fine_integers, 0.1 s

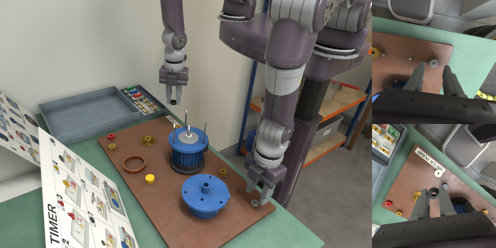R 331 -173 155, 0 -1 -100, -75 66 -1, 23. L 324 256 67, 0 0 -100, 0 100 0, 40. Base. Camera 784 547 639, -48 -67 -57, -83 56 3
33119,-17310,15531,12859,-28637,108,2293,32431,25566,6659,1,31367,33,4028,0,0,0

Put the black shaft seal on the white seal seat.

34445,-13294,19232,11585,-29161,-74,0,32447,25589,6660,-1,31361,22,4028,13,10,0
